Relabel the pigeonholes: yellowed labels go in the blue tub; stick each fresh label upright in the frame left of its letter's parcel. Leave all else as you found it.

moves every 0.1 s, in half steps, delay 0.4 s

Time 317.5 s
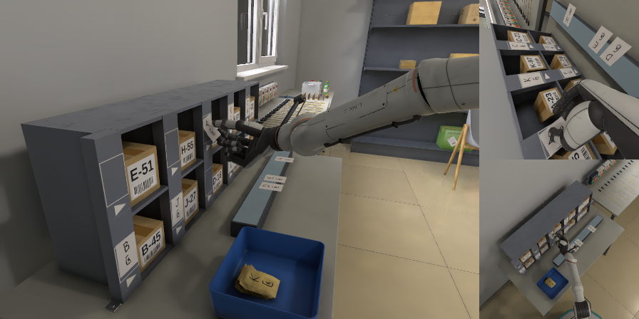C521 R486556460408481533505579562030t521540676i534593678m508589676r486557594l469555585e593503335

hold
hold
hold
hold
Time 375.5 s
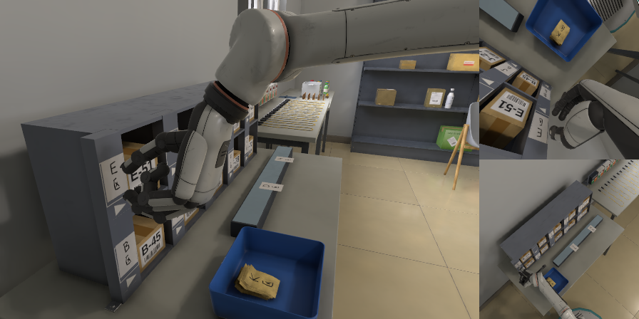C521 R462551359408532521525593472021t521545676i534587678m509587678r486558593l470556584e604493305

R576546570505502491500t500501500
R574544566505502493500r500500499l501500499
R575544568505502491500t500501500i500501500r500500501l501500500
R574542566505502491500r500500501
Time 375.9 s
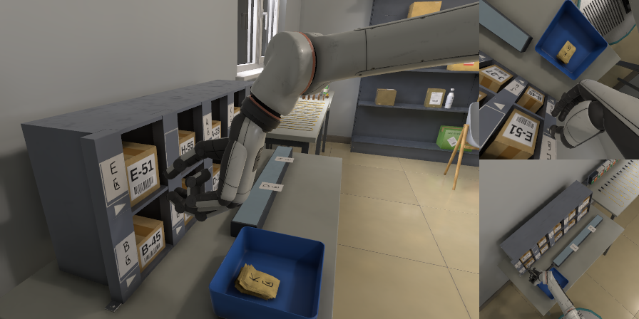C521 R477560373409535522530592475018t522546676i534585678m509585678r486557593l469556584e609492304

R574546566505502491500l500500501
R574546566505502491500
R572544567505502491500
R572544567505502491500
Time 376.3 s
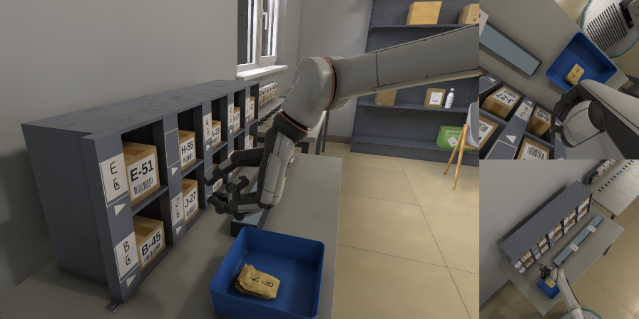C521 R493570388411539523534591478016t522547676i534585678m509585678r486557594l470555584e610492305

R574544566505504491500
R574544566505504493500
R571542565505502493500
R567540561505502491500
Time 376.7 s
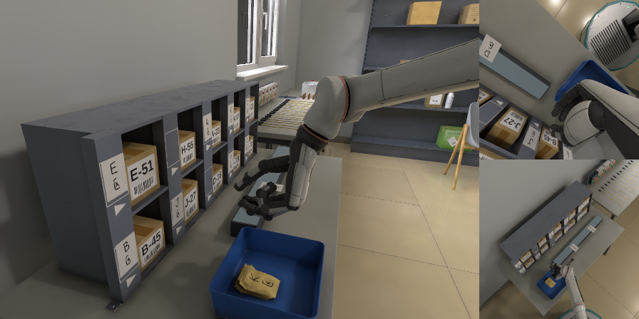C521 R509580403413543524540590481016t522548676i534585678m509585678r486557594l470555585e609493309

R556534551505502493500
R540524536504502494500
R527514525
R511504510
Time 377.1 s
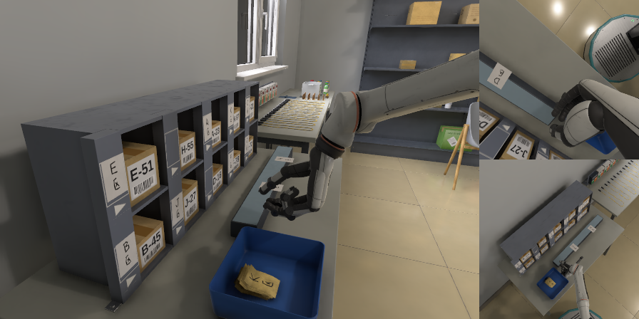C521 R524590418415547526544588484016t522548676i534585678m509585678r486557594l470555585e608494316

hold
R499498498502502499500
hold
hold
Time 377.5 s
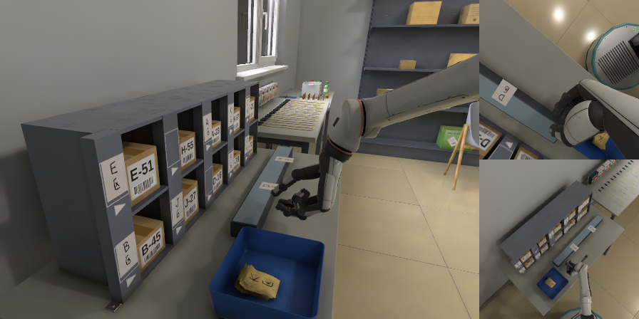C521 R530594424417548527546588485016t522548676i534585678m509585678r486557594l470555585e607495320

hold
hold
R499500498
hold
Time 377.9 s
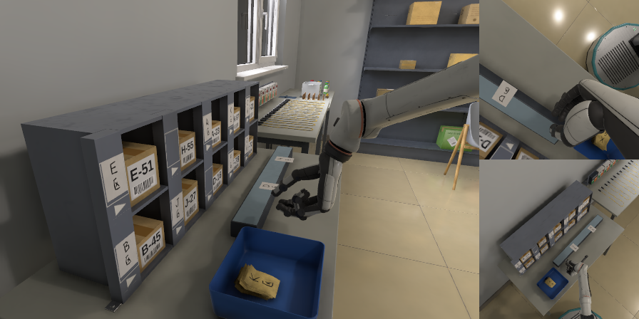C521 R530594424417548528546588485016t522548676i534585678m509585678r486557594l470555585e607495319

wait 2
B500498500
B502490500
R502498499 B505476500
B507461500
B509450500
B510446499
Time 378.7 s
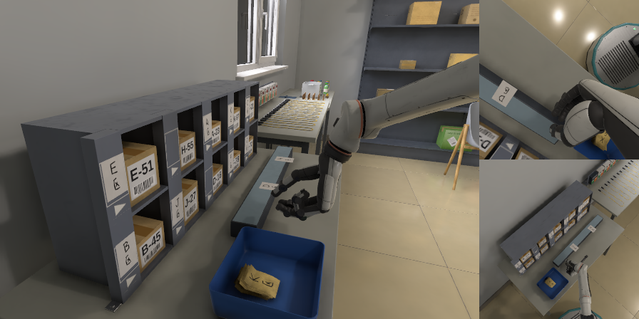C521 R530594424417548528546588485016t522548676i534585678m509585678r486557594l470555585e608495321

B510445499
B509449500
B508456500
B506468500
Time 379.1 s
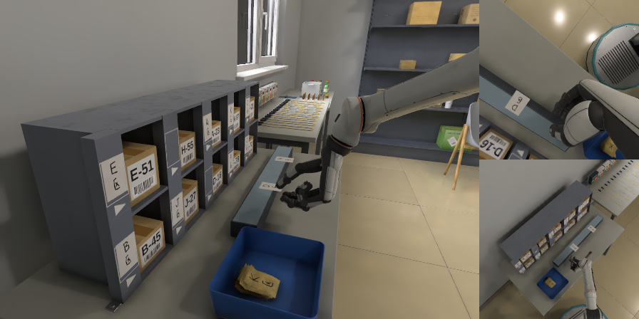C521 R537594441417548528546588485016t522548676i534585678m509585678r486557594l470555585e615495340

B503483500
hold
hold
hold
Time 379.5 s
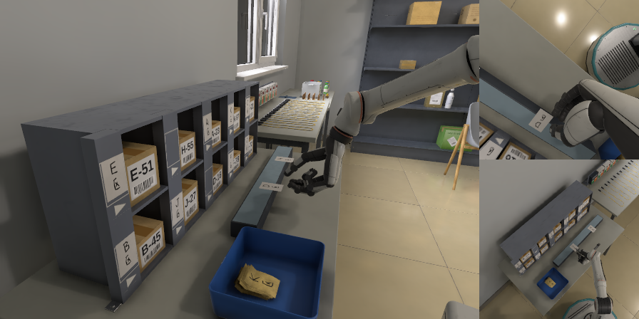C521 R545594462417548528546588485016t522548676i534585678m509585678r486557594l470555585e623495358

hold
hold
hold
hold
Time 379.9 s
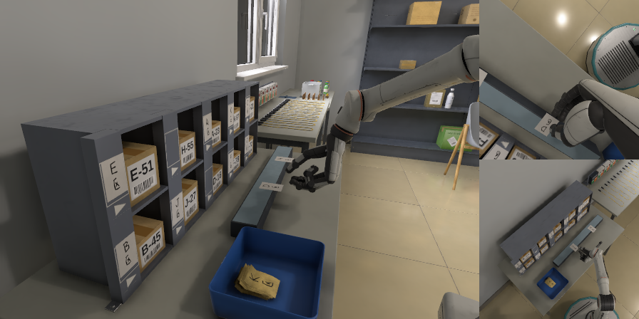C521 R546594463417548528546588485016t522548676i534585678m509585678r486557594l470555585e623495359

hold
hold
hold
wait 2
R500516500
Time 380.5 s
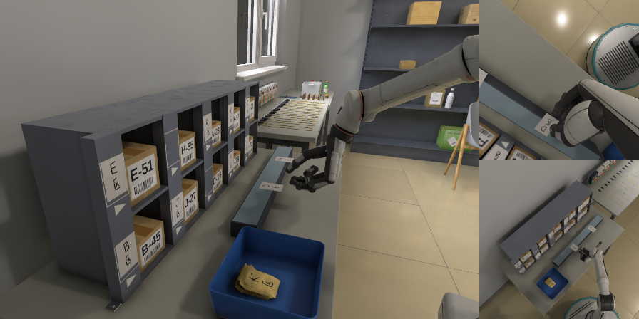C521 R546594464417548528546588485016t522548676i534585678m509585678r486557594l470555585e623495359

R497534499
R494544501
R490544503500498500500
R484536503
R478522506t500502500i500497500m500497500
R477512507t500504500i500495500m500495500
